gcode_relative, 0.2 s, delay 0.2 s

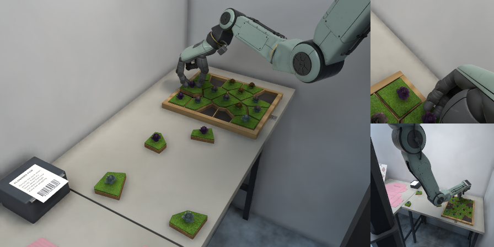R 636 157 61, 0 0 -100, 64 77 0, 25, tips 20 31 149, 31 76 150, 8 76 150, -14 50 70. Base. Camera -337 622 671, 73 -33 -59, -40 -92 2

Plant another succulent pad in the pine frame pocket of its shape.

G91 G1 X0.1 Y0.1 Z-4.3 A0.0 B0.0 C0.0 S10.5
